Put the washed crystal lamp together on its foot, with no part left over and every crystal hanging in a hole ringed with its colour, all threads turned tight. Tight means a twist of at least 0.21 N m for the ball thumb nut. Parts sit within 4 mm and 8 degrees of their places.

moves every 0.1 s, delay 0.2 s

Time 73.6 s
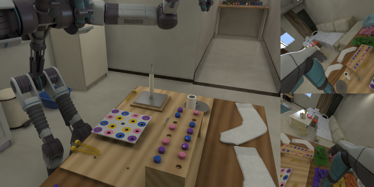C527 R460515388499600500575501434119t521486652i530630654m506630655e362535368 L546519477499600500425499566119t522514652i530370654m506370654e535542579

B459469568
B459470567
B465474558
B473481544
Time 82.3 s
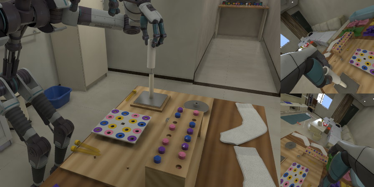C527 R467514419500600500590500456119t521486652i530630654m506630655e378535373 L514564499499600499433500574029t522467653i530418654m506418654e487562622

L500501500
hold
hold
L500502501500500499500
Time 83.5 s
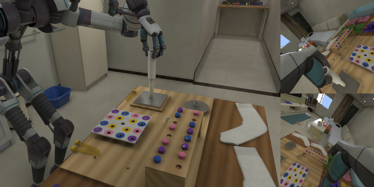C527 R467514418500600500590500456119t521486652i530630654m506630655e378534373 L514577499502600498433502574029t522467653i530418654m506418654e483568627

L500536500
L500536500
L500534500
L500527500
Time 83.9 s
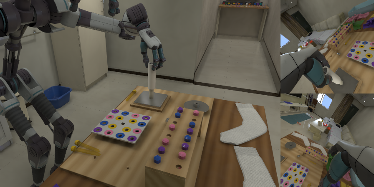C527 R467514419500600500590500456119t521486652i530630654m506630655e378534373 L514592499502600498433502574029t522467653i530418654m506418654e479574630

L500519500e496504504
L499510500
hold
hold
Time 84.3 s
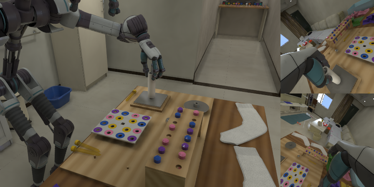C527 R467514419500600500590500456119t521486652i530630654m506630655e378534373 L514602499502600498433502574029t522467653i530418654m506418654e478577631

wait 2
Rm500499500 Lt500484496
Ri497500500m500482500
Ri494500500m500450485
Ri493500499m502433457
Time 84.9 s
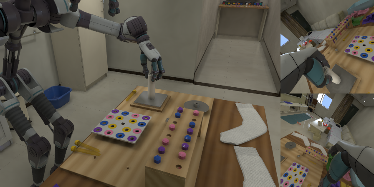C527 R467514419500600500590500456119t521486652i530630654m506629655e378534373 L514603499502600498433503574029t522467653i530418654m506418654e477577631

Ri494500499m503446442
Rm503474455
Ri499500500
Rm500498493
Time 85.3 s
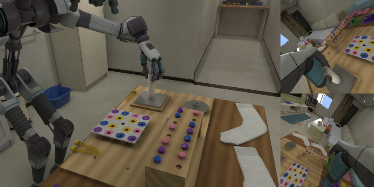C527 R467514419500600500590500456087t521486652i522629653m508558606e378534373 L514603499502600498433503574029t521467653i530418654m506418654e477577631

hold
Rm500500499
R500501500t500502501i500492502 Lt500488497i499508498m501505498
R499510501501502500500t500505501i500488502e491500496 L500499500t500496499i500503499m500502499
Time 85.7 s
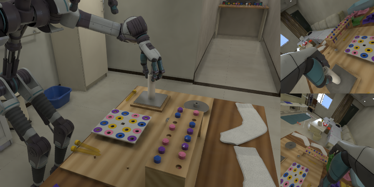C527 R467514419500600500590500456085t521486652i522629653m508554593e378534373 L514603499502600498433503574029t521467653i530418654m506418654e477577631

R498522502502504499500t500508501i500486501e478498491 Lt500501500i500499500m500499500
R495541504503507498500t500510501i500488500e462495486 L500498500
R493557505504509496500t500512501i500496500e454501485 L500496500i500499500m500499500
R492569506506512496500i500496500e461516489 L500490500t500501500i500499500m500499500
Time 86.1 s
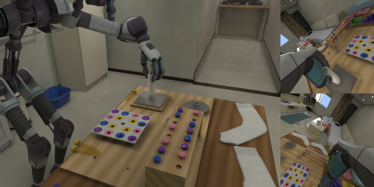C527 R466522420501600502587500451071t522493653i522614654m509554593e371533371 L514602499502600498433503574032t521469653i530417655m506416654e478577631

R492572507507514495500i500497500e469529493 L500482500t500503500i500497500m500497500
R493573508507515495500t500502498e475534496 L500467499t500507500i500493500m500493500
R492572507506515494500t500500499e475534498 L500455499t500509500i500490500m500490500
R492572507505515494500t500503499e477534499 L499453497t500511500i500489500m500489500
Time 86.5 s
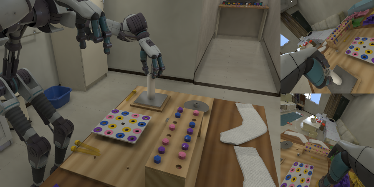C527 R464550423509599509577499436059t522503654i522609654m509554593e357542367 L514595499502600498433503574038t521472653i530414655m506413654e479574630

R491571507505515493500t499500500i500499500e478535501 L498462493501501500500t500511500i500489500m500489500
R492572508505515493500t500505500i500494500m500500499e482535503 L496488479501503499500t500511500i500489500m500489500
R492572508505515493500t500503500i499500500m499500500e484535505 L495512464502506499500t500511500i500489500m500489500
R493572508504514494500m499500500e487535507 L493531453502508498500i500492500
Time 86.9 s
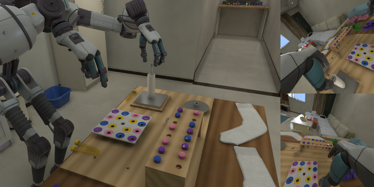C527 R461579426520597513561498421056t521505653i522608654m509554593e348556368 L513581496503600498434503575065t521485653i530400655m506399654e484569624

R493571507503514494500i500503500m500500501e489536508 L492538449502510497500
R492567508503512494500e491534510 L491543449502510496500
R493560508502511494500m501500500 L491545450502511496500
R495544506501508496500e493530510 L491545451501511496500
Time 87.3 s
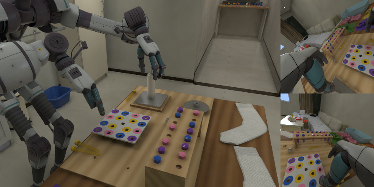C527 R459607429531594513545498411053t522508653i521609655m508554593e344570371 L510595476506600501444502583080t521492653i530392655m506392654e487577608

R497529504501505498500e495522508 L491546453501511496500
R499513501 L492543457501509496500
L493538462501508496500
L495528472500505497500
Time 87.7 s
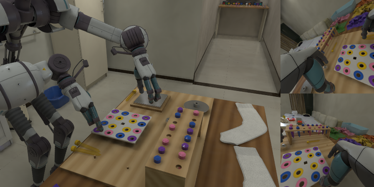C527 R458620430535593512538497407053t522508653i522609655m509554593e342579374 L507612458511599503456502590080t521492653i530392655m506392654e486585593

L497519483499503499500
L499509493
hold
L500500500
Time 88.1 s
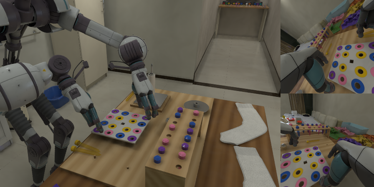C527 R458620430535593512538497407053t522508653i522609655m509554593e342579374 L505620449513599503461503592080t521492653i530392655m506392654e485589586

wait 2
Lt500501500i499498500m500501500
Lt500506501i497493501m500513497
Lt500513500i495486500m501541476
Lt500517499i493486499m502549454
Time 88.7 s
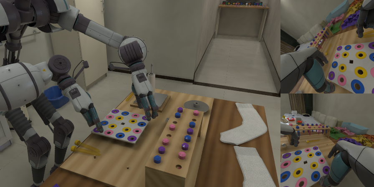C527 R458620430535593512538497407053t522508653i522609655m509554593e342579374 L505620449513599502461503592082t521494653i529389655m506395654e485589586

Lt500515498i494487497m502537449
Lm502515467
hold
Lm501501493
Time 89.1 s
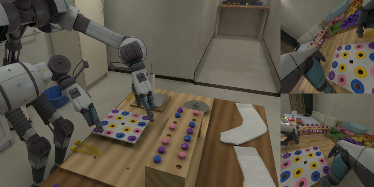C527 R458620430535593512538497407053t522508653i522609655m509554593e342579374 L505620449513599502461503592084t521512652i522372653m508445601e485589586

Li500499500m500500494
hold
hold
hold
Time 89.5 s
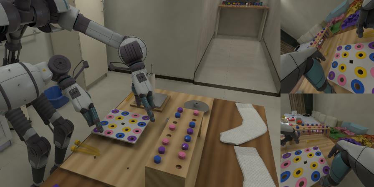C527 R458620430535593512538497407053t522508653i522609655m509554593e342579374 L505620449513599502461503592085t521513652i522370652m509446594e485589586

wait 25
Lt501493501i500509502
Lt501490501i500512502
Lt500488501i500514501
Lt500489500i500512500
Lt500489500i500505500
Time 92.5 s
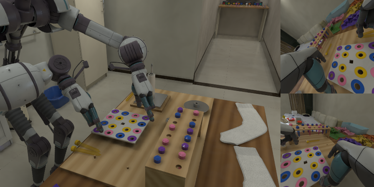C527 R458620430535593512538497407053t522508653i522609655m509554593e342579374 L505620449513599502461503592069t522504653i522382655m508446593e485589586

Lt500494500i500505500
Lt500497500
Lt500494500i500508500m500500498
Lt500499500i500501500m500501500
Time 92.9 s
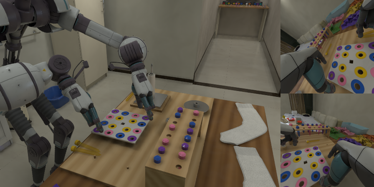C527 R458620430535593512538497407053t522508653i522609655m509554593e342579374 L505620449513599502461503592056t522494653i522390654m508446593e485589586

Lm500500501
R500502500 L500502500m500500501
R500510500 L500506500500501499500
R500519499 L500512500
R500523499 L500518500e498504502
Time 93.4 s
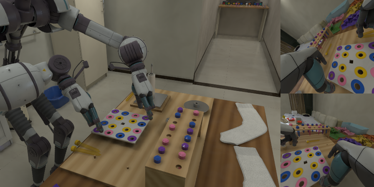C527 R458621430535593512538497407053t522508653i522609655m509554593e341580374 L505621449513599502461503592054t522493653i522392654m508446593e484589586

R500520499499500499500 L500520500501500500500
R500512500 L500518500
L500513500
hold
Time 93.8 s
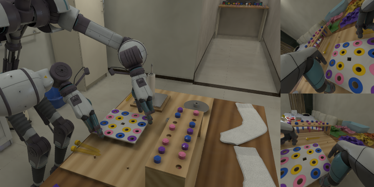C527 R458629430536593511538497407053t522508653i522609655m509554593e340583375 L505627449514599503462503592054t522493653i522392654m508446593e483591587

hold
R500500500 L500500500
hold
Rt500501500i500499500 Lt500499500i500501500
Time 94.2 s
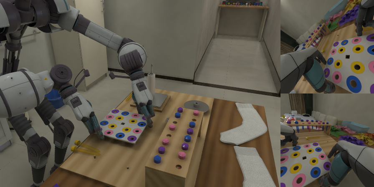C527 R458629430536593511538496407053t522508653i522609655m509554593e340583375 L505630449514599503462503592054t522493653i522392654m508446593e483592587

Rt500504500i500496500 Lt500495500i500505500
Rt500506500i500495500 Lt500494500i500506500
Ri500495500 Lt500494500i500506500
Rt500505500i500495500 Lt500495500i500505500
Rt500499500i500495500 Lt500501500i500506500
Ri500495500 Lt500497500i500504500
Rt500505500 Lt500489500i501510500m500500497
